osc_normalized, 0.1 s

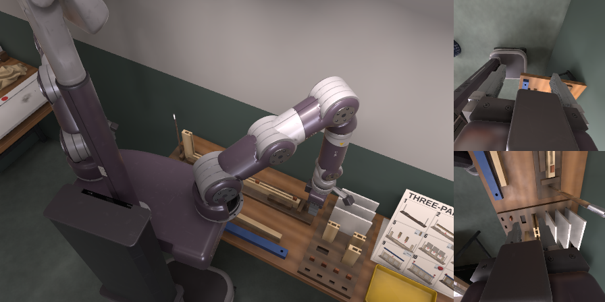R 269 -444 214, 1 0 -100, 99 -17 1, 38. L 271 373 204, -1 -1 -100, 99 -17 -1, 94. Base. Camera -400 -393 1276, 58 22 -78, 34 -94 -2

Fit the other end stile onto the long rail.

[-0.020, -0.048, -0.004, 0.000, 0.000, 0.000, 0.18, 0.000, 0.000, 0.000, 0.000, 0.000, 0.000, -1.00, 0.000, 0.000, 0.000]
